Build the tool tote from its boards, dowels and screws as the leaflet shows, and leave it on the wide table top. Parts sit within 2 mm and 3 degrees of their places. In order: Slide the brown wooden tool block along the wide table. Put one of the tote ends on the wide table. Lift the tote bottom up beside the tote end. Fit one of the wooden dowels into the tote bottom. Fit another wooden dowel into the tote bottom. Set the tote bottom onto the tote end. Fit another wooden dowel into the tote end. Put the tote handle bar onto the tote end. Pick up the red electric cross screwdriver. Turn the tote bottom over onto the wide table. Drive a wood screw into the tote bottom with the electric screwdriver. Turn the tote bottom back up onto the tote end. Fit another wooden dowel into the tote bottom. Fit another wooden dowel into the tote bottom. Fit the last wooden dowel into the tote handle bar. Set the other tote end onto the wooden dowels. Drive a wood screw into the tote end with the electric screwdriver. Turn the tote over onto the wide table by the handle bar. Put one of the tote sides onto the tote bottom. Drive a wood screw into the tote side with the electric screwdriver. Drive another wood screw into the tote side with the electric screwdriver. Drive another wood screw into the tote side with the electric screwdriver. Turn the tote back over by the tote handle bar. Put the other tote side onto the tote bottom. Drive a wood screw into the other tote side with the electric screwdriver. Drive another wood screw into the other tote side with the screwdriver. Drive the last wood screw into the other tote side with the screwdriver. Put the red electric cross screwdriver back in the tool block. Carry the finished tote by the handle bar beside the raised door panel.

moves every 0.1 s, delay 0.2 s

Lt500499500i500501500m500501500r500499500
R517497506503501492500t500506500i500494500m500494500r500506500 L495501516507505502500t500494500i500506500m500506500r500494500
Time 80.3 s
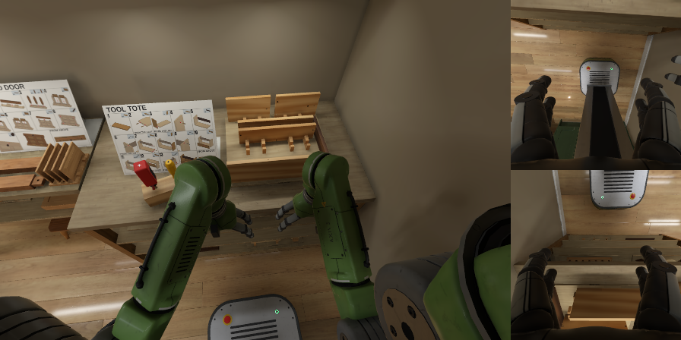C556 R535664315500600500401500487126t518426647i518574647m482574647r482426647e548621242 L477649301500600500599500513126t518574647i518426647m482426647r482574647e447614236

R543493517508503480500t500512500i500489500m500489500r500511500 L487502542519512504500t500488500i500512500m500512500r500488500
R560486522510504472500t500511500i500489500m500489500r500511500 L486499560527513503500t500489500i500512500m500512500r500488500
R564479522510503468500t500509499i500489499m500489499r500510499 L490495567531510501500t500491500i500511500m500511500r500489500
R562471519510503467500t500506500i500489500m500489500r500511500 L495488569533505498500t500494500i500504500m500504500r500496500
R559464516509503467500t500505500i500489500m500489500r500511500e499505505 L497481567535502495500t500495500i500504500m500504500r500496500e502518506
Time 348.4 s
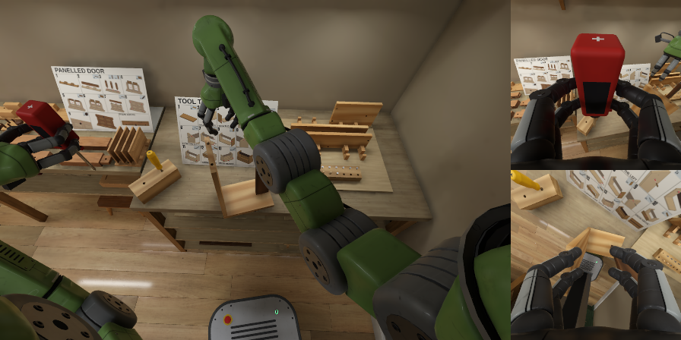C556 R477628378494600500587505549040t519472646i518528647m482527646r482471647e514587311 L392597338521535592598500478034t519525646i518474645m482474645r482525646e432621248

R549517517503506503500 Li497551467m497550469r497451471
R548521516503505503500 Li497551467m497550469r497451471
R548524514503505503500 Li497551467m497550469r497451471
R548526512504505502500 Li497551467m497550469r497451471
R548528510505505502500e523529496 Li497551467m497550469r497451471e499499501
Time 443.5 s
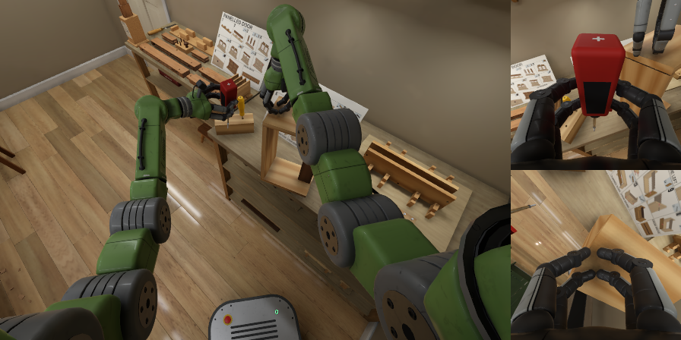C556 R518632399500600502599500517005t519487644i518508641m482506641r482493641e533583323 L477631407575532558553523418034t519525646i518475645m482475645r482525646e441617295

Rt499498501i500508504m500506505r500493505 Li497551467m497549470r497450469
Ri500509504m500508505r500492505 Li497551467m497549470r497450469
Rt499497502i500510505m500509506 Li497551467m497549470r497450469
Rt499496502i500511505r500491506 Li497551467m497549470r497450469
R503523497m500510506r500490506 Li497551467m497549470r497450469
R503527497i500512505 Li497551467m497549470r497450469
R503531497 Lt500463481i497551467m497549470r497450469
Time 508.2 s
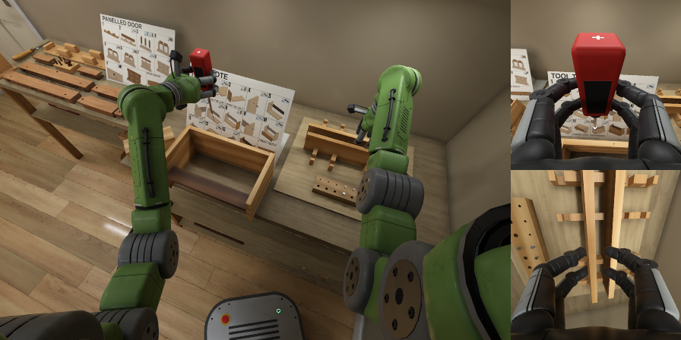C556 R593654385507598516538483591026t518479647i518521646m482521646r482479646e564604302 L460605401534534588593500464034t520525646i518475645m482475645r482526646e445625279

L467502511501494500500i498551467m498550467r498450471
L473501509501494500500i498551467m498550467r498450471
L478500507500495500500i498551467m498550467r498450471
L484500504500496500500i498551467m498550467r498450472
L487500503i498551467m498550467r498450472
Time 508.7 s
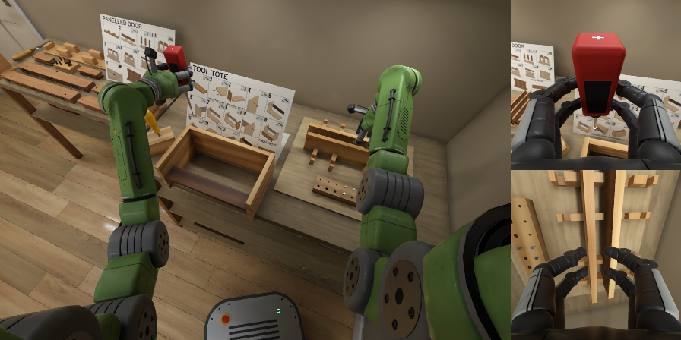C556 R593654385507598516538483591026t518479647i518521646m482521646r482479646e564604302 L442607408523533591597499475034t520525646i518475645m482475645r482526646e440623283

L493499501i498551467m498550467r498450471
L497498499500499500500i498551467m498550467r498450471
Li498551467m498550467r498450471
L500498498i498551467m498550467r498450472
Li498551467m498550467r498450472
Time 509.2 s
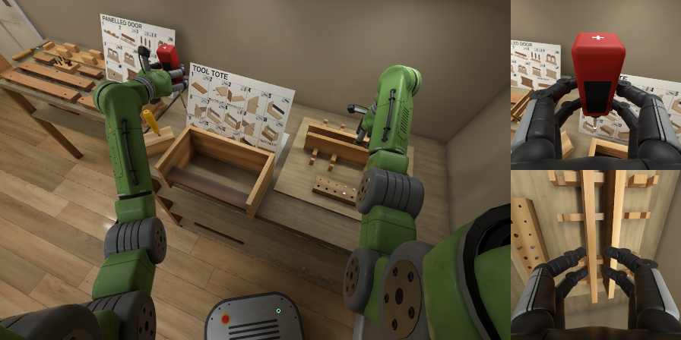C556 R593654385507598516538483591026t518479647i518521646m482521646r482479646e564604302 L438608409521534592598499479034t520525646i518475645m482475645r482526646e438622284

Li498551467m498550467r498450472
Li498551467m498550467r498450471
Li498551467m498550467r498450471
Li498551467m498550467r498450472
R501498497 Li498551467m498550467r498450472
Li498551467m498550467r498450472
Li498551467m498550467r498450472
Lt499463482i498551467m498550467r498450472
Li498551467m498550467r498450472
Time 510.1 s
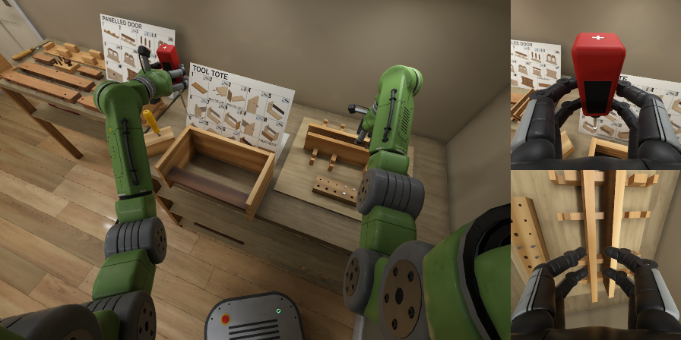C556 R593654384507598516538482591026t518479647i518521646m482521646r482479646e564604302 L438607409520534592598499479034t520525646i518475645m482475645r482526646e438622284

R499505499 Li498551467m498550467r498450472
R499521500 Li498551467m498550467r498450472
R499532501 Li498551467m498550467r498450472
R499531500 Li498551467m498550467r498450472
R500525499 Li498551467m498550467r498450472
R500522498 Li498551467m498550467r498450472
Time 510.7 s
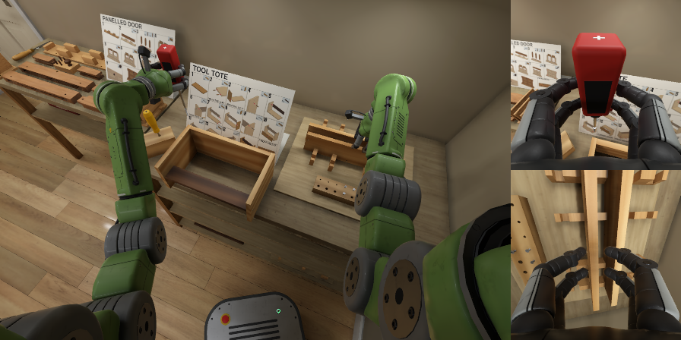C556 R593662385507599516538483591026t518479647i518521646m482521646r482479646e564607302 L438607409520534592598499479035t519525646i518475645m482475645r482526646e438622285

R499516498 Li498551467m498550467r498450472
R499508498 Li498551467m498550467r498450472
Li498551467m498550467r498450472
Li498551467m498550467r498450472
Li498551467m498550467r498450472
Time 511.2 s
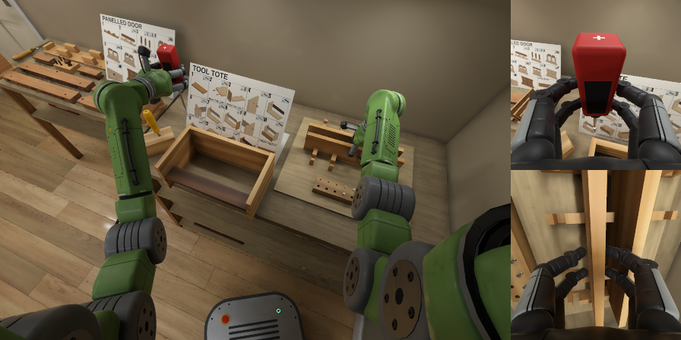C556 R593672385507598516538483591026t518479647i518521646m482521646r482479646e564611301 L438607409520534592598499479035t519525646i518475645m482475645r482526646e438622284

Rt500505500i500496500m500496500r500504500 Li498551467m498550467r498450472
Ri500495500 Li498551467m498550467r498450472
Rt500505500m500496500r500505500 Li498551467m498550467r498450472
Rt500505500i500495500m500496500r500505500 Li498551467m498550467r498450472
Rt500505500i500495500m500496500r500505500 Li498551467m498550467r498450472
Rt500503500i500495500m500496500r500505500 Li498551467m498550467r498450472
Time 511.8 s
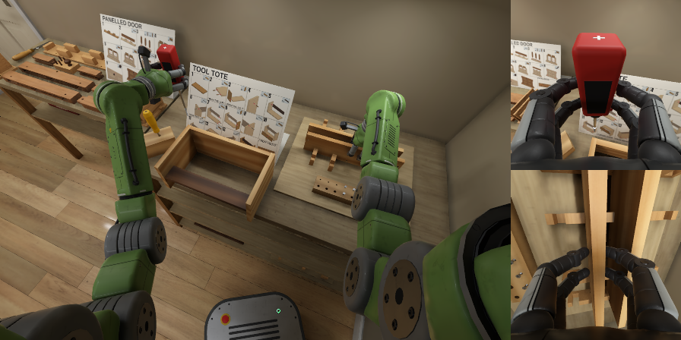C556 R593672385507598516538482591017t518484647i518517646m482517646r482483646e564611301 L438607409520534592598499479035t519525646i518475645m482475645r482526646e438622284

R500499499t500504498i500495498m500496498r500504498 Li498551467m498550467r498450472
Rt500519491i500474487m500475488r500525488 Li498551467m498550467r497450472
Rt500531481i500458471m500459472r500541472 Li498551467m498550467r497450472
Rt500536475i500452462m500453464r500547463 Li498551467m498550467r497450472
Rt500535476r500546464 Li498551467m498550467r497450472
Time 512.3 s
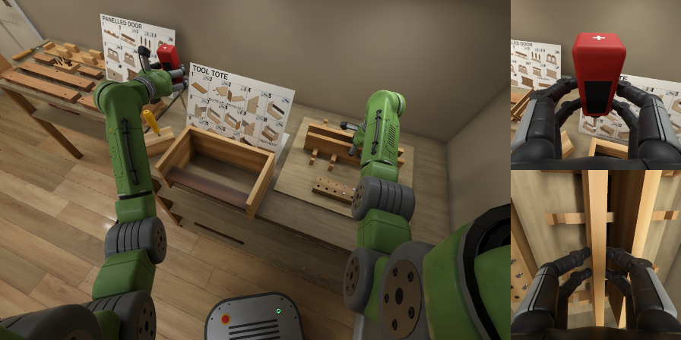C556 R593673385507598516538483591010t518487646i518514646m482514646r482487646e564611301 L438607409520534592598499479035t519525646i518475645m482475645r482526646e438622284

Rt500534477i500453463r500545465 Li498551467m498550467r497450472
Li498551467m498550467r497450472
Li498551467m498550467r497450472
Li498551467m498550467r497450472
Li498551467m498550467r497450472
Li498551467m498550467r497450472
Li498551467m498550467r497450472
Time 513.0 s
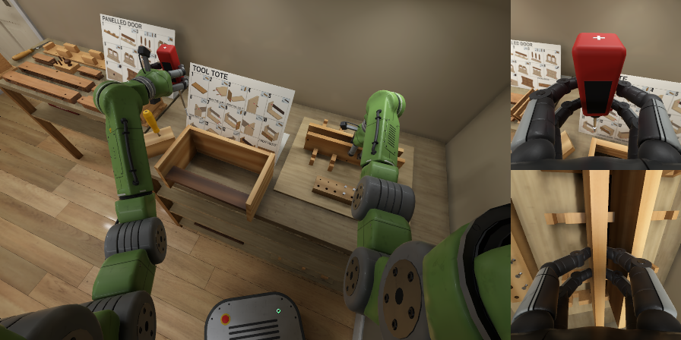C556 R593673385507599516538483591009t518489645i518513646m482513645r482488645e564611301 L438607409520534592598499479035t519525646i518475645m482475645r482526646e438622284

Li498551467m498550467r497450472
R499497499 Li498551467m498550467r497450472
Li498551467m498550467r497450472
Li498551467m498550467r497450472
Li498551467m498550467r497450472
Li498551467m498550467r497450472
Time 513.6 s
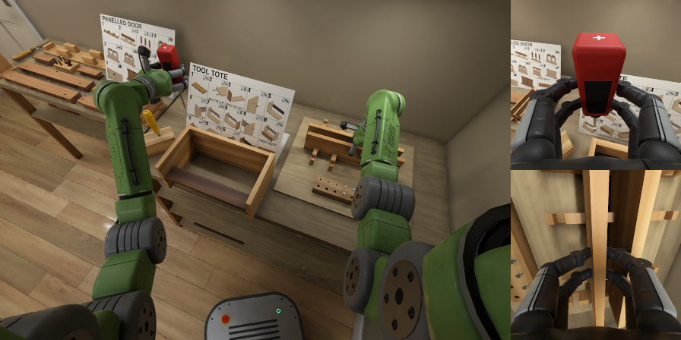C556 R593672385507599516538483591009t518489645i518513646m482513645r482488645e564611301 L438607409520534592598499479035t519525646i518475645m482475645r482526646e438622284

R500497499 L499497498500501500500i498551467m498550467r497450472
R500486499 L497482493500509500500i497551467m498550467r497450472
R500472498 L494464487500518500500i497551467m498550467r497450472
R493464495499497497500 L491456484500524500500i497551467m498550467r497450472
R484464491497492493500 L490461483500526500500i497551467m497550467r497450472
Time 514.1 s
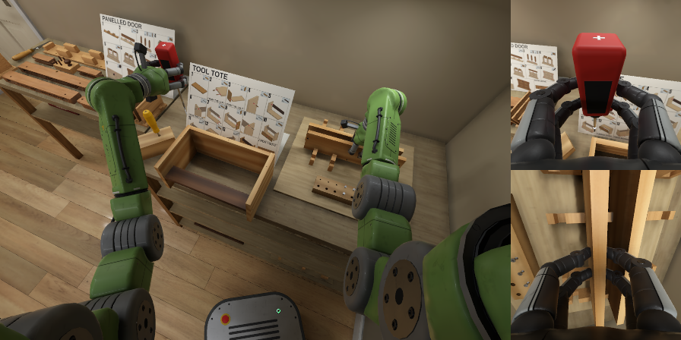C556 R593669385507599516538483591009t518489645i518513646m482513645r482488645e563610301 L437603408528534590596499470035t519525646i518475645m482475645r482526646e437621285

R473467484495486487500 L489473483500527500500i497551467m497550467r497450472
R464468480493481483500 L489486483500528500500i497551467m497550467r497450472
R459470477491479480500 L490500483500528500500i497551467m497550467r497450472
R458470476490479479500 L491510483500527500500i497551467m497550467r497450472
R458470475490478480500 L493518486500523500500i497551467m497550467r497450472
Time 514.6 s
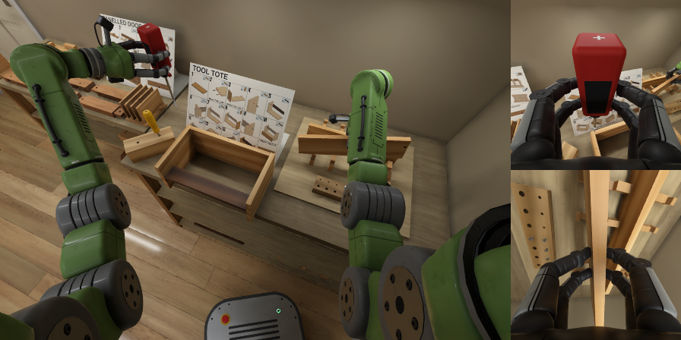C556 R582652378524596512513485598009t519489645i518514646m482513645r482488645e556607297 L434590399566534567571500430035t519525646i518475645m482475645r482526646e423606294

R459470476490478480500e473504485 L495521489500518500500i497551467m497550467r497450472e491486509
R460473477491478480500e485502494 L498523492500511500500i497551467m497550467r497450472e493495507
R461476478491478480500 L500522495i497551467m497550467r497450472
R461480481491479479500 L501514498i497551467m497550467r497450472
R459486485490479479500 L501505498i497551467m497550467r497450472
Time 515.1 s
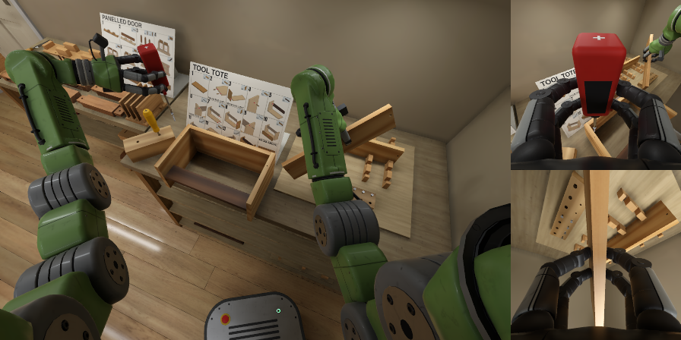C556 R561636367553584513471504596009t519489645i518514646m482513645r482488645e541608287 L432600394584534543546500411035t519525646i518475645m482475645r482526646e415597300

R458491489490478480500 Li497551467m497550467r497450472
R458495491491478480500 Li497551466m497550466r497450471
R459497492491479480500 Li497551466m497550466r497450471
R460497493491479480500 Li497551467m497550467r497450472
R459497493492478480500 Li497550467m497549467r497450472
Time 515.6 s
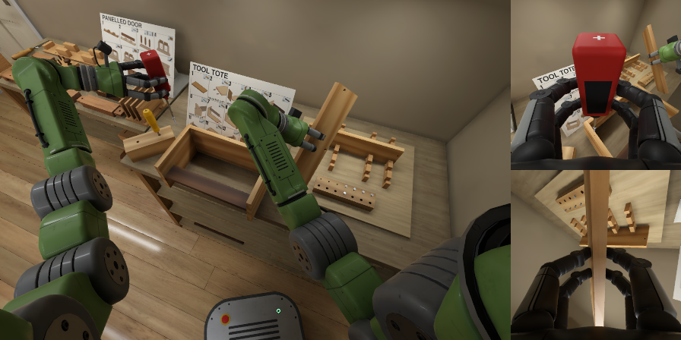C556 R539630362573562527443535575009t519489645i518514646m482513645r482488645e531612280 L432603394584534543546500411034t519525646i518475645m482475645r482526646e415599300

R460498493492478480500 Li497550467m497549467r497450472
R460502495492478480500 Li497550467m497549467r497450471
R460506499492478480500t500533479i500452462 Li497550467m497549467r497450471
R461511503492479480500 Li497550467m497549467r497450471
R461516506491479481500 Li497550467m497549466r497450471
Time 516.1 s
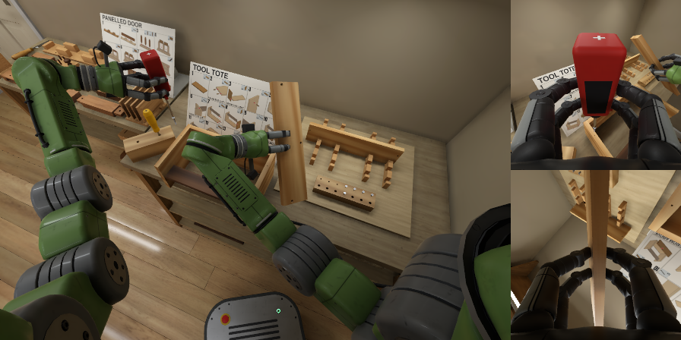C556 R517629360577540549439567542009t519489645i518514646m482513645r482488645e523616275 L432603394584534543546500411034t519525646i518475645m482475645r482526646e415599300

R461519509491478481500 Li497550467m497549466r497450471
R461521511492477480500 Li497550467m497549467r497450471
R461522511492477480500 Li497550467m497549467r497450471
R461522511492478481500 Li497550467m497549467r497450471
R461523511492478481500 Li497550467m497549467r497450471
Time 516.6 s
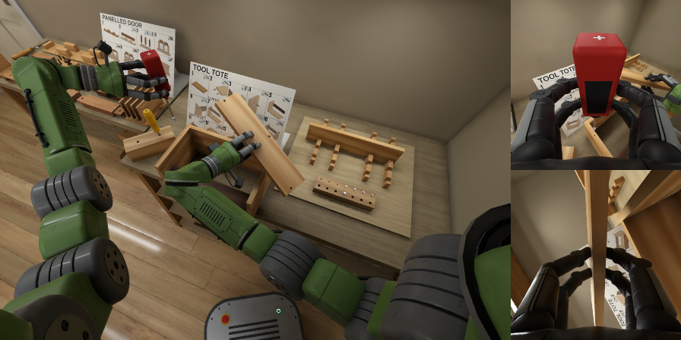C556 R495639366565523573459591508009t519489645i518514646m482513645r482488645e517618273 L432603394584534543546500411034t519526646i518475645m482475644r482526646e415599300

R461524511491478481500 Li497550467m497549467r497450471
R471524508493483486500 Li497550467m497549467r497450471
R485522505496489492500 Li497550467m497549467r497450471
R495515502 Li497550467m497549467r497450471
R501505500500498500500 Li497550467m497549467r497450471
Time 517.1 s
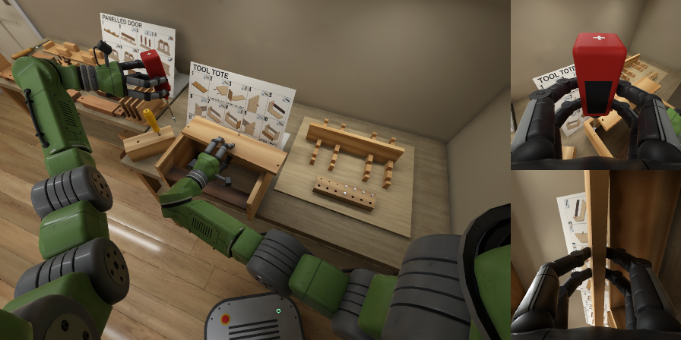C556 R475651372543517589491598485009t519489645i518514646m482513645r482488645e511619274 L432603394584534543546500411034t519526646i518475645m482475644r482526646e416599300

R502500499 Li497550467m497549467r497450471
Li497550467m497549467r497450471
Li497550467m497549467r497450471
R502498499500500500500 Li497550467m497549467r497450471
Li497550467m497549467r497450471
Li497550467m497549467r497450471
